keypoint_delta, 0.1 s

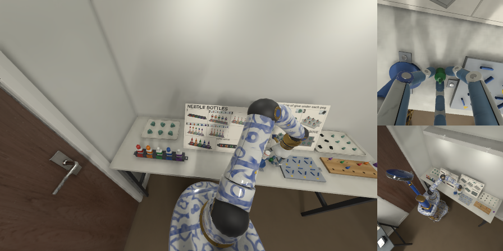R 513 709 380, -2 100 0, 89 2 -46, 22, tips 0 -19 146, 18 10 147, -16 9 147. Base. Camera 1508, 0 73 69, 100 0 0

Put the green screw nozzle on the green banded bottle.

R500500500516500492484500508t500505500i496498500m505497499 B500500500
